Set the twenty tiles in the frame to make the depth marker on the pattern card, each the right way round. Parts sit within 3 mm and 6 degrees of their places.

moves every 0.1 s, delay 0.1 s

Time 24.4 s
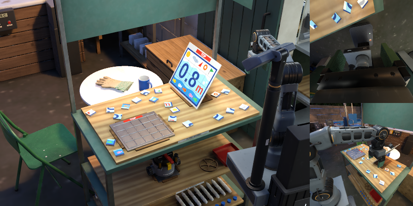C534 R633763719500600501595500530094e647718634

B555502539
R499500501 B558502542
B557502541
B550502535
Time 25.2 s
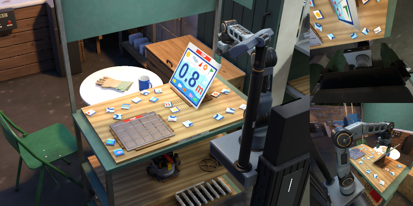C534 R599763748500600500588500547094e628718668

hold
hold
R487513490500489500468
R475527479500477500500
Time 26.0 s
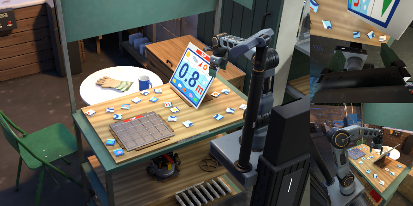C534 R584782735500600501555499583094e629717664

R466544473500470501500
R466544472500470501500
R466544472500469500500
R466544473499469500500
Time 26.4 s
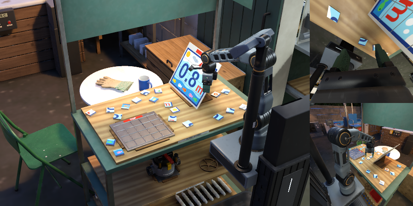C534 R571798725500600500520500598063e626717666

R466544473499470500500
R466544472500470501500
R466545473500470501500
R468544474500471501500
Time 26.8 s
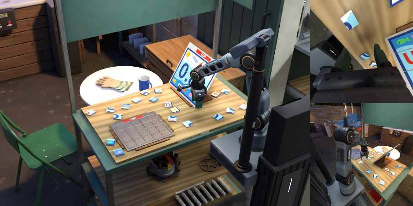C534 R557817713500600500475500597062e616719671

R474540480499477500500
R482533486499484500500
R491519494500492501500
R497507498
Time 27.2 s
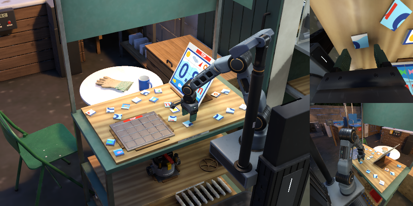C534 R547832705501600500447501585062e603724675

hold
hold
hold
hold
R499506500
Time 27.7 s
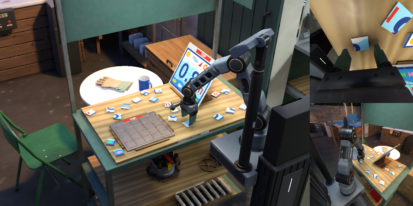C534 R547833705500600500447500585062e602725676

R499513499500501500500
R499517499
R500517499
R500513499
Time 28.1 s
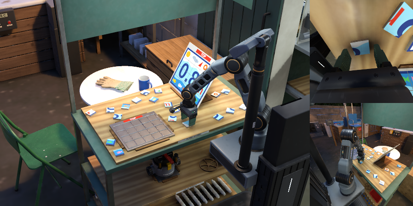C534 R547838705500600500448500585062e599726677

R500508500
R500504500
hold
hold
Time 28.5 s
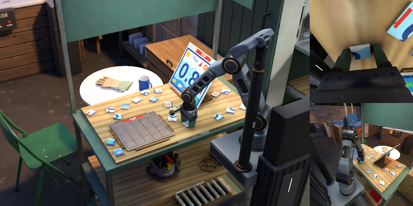C534 R547842704500600500448500585062e597728678

hold
R500500500500500500474
hold
hold
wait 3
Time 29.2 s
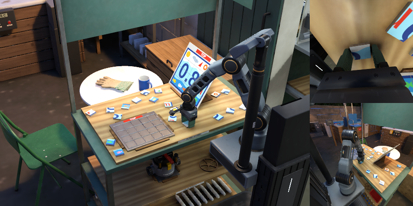C534 R547842704500600500448500585049e597728678

hold
hold
R500492500
R500479500
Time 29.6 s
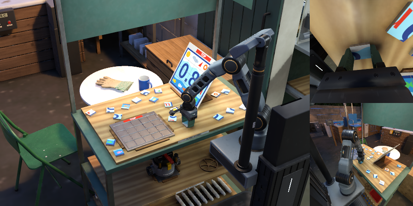C534 R547842704500600500448500585045e597727678

R492472500500507500500
R476473499500520500500
R462479498500531499500
R453486498500538500500
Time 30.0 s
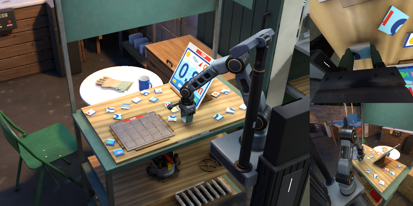C534 R543832704500600500459500591045e600726676

R450492497500542500500
R449496497500543500500
R449499497500543501500
R450500497501543501500
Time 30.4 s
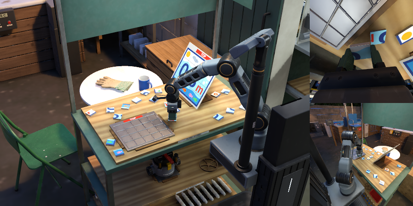C534 R522828703501600500517500599045e589732677

R450501497501543501500
R449503498500542501500
R455507498500537501500
R466513498500529500500
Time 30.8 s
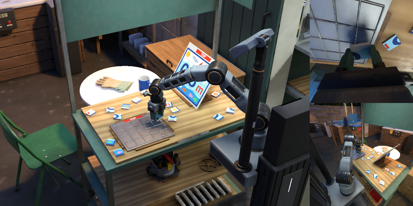C534 R501828702500600500571500570045e575744678

R479513499500518500500
R491508500500508501500
hold
hold
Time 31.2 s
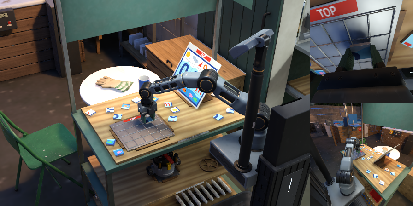C534 R491833701500600500588500547045e567754679

hold
R502504498
R503508497
R502511497
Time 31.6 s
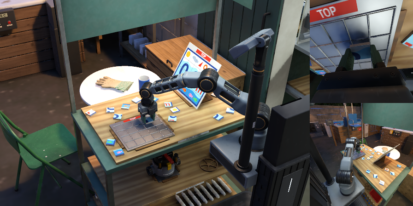C534 R491833701500600500589500547045e568754679

R501511499
R500509500
R500507500
hold
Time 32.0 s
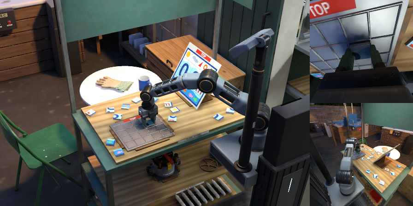C534 R491837700500600500588500547045e567755679

hold
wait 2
R500500500500500500517
hold
hold
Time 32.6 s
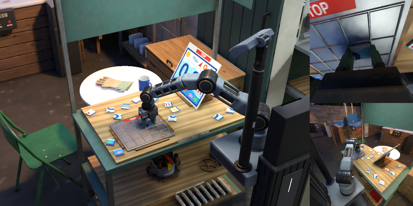C534 R491838700500600500588500547045e567755679

hold
hold
hold
R500498500
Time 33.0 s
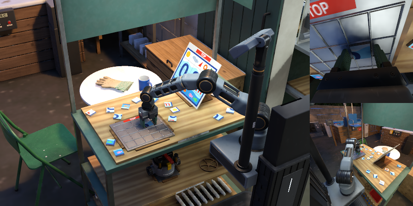C534 R491838700500600500588500547062e567755679

R500490500
R501480501
R502465502
R504453504
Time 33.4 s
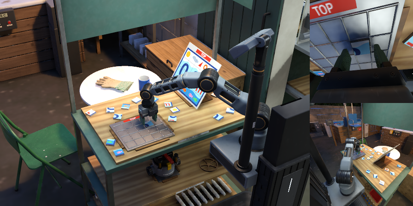C534 R492830700500600500588500547062e569752678

R508445509500499500500
R513443514500498499500
R519446521499497499500
R524450526499496499500
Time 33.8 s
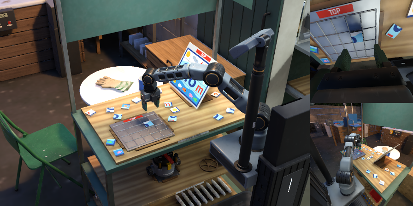C534 R496810705500600500587500548062e574745678

R529456531499496500500
R532460535500496500500
R535466539500495499500
R537471541500495499500
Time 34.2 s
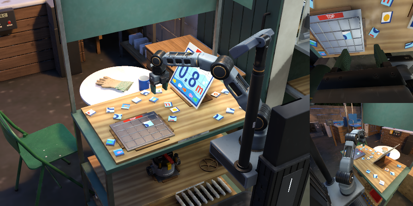C534 R508791718500600499584501554062e584737682

R538475542501495500500
R539477542501495500500
R539478542501496500500
R539480543502496501500
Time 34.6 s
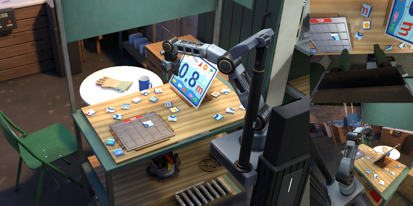C534 R524781736500600500580500560062e593733686

R540481544503496502500
R541481543503496502500
R541482544503497503500
R540482544504498503500
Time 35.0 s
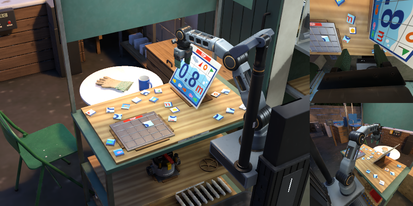C534 R544772757496600504576501565062e602730692

R540483544505498504500
R540485545506498504500
R540488546506499505500
R540492548507499505500
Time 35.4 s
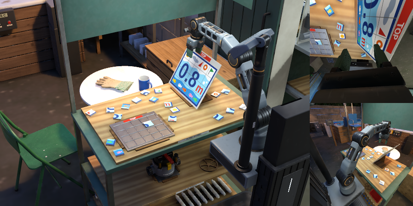C534 R559766773491599510575500567062e607731697

R538496549507500506500
R537500550507500506500
R534508551508501506500
R532515551508501506500
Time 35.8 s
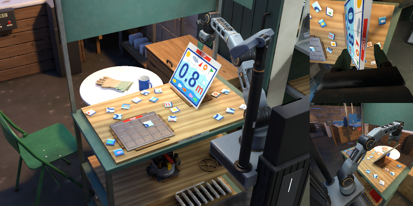C534 R575764794482596519574500567062e613735706

R527525548507501506500
R522535545506501506500
R515545539505501505500
R511552533505501503500
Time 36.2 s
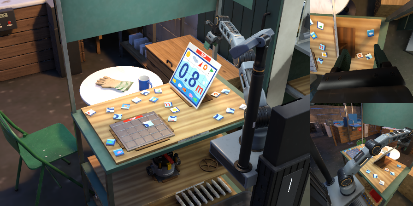C534 R586776814474592529575500566062e618744717

R507556527504501502500
R503558522503501502500
R500560518502501502500
R498562515
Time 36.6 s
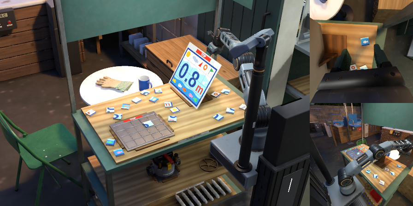C534 R589799825472590533576500565062e619753724

R497563512501501501500
R496561510
R496552507
R496540504
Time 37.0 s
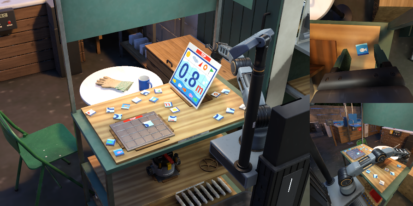C534 R588825830471589534576500565062e619763730

R498522502
R499508500
hold
hold
R499505497500499500500
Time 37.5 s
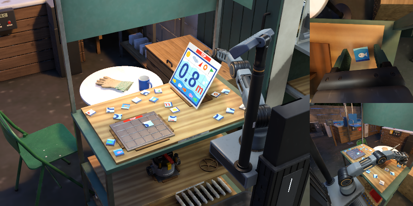C534 R587833831471589535576500565062e618769732

R498511495500498500500
R498513496
R499512499
R500510500
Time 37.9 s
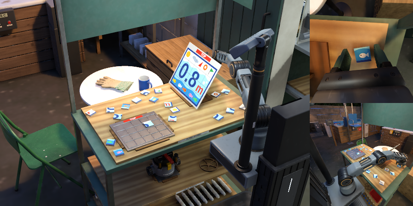C534 R587837830470589534575500566062e618769732

R500508500
hold
R500501500
hold
